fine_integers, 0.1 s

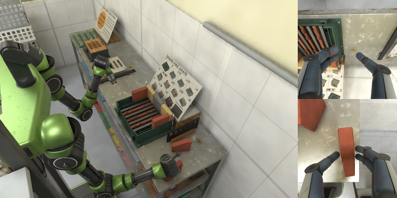R 557 -289 82, 41 -2 -91, 9 -99 6, 38, tips 0 -28 145, 12 27 146, -12 27 147. L 484 430 246, 29 -3 -96, 10 99 0, 43, tips 0 30 145, 12 -29 146, -12 -29 146. Base. Camera 142 -734 1247, 34 62 -71, 88 -48 1
55655,-28936,8170,30298,1564,6538,3788,0,-2798,14504,1152,2720,14633,-1151,2682,14663,48381,43006,24638,1441,28405,-254,4267,0,3048,14548,1152,-2929,14640,-1152,-2929,14628,0,0,0

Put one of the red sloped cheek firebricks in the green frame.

55630,-28910,7883,30291,1560,6543,3743,0,-2747,14612,1151,2660,14741,-1151,2582,14663,48382,42987,24645,1440,28404,-260,4287,0,2992,14542,1151,-2855,14631,-1151,-2922,14624,6,5,0
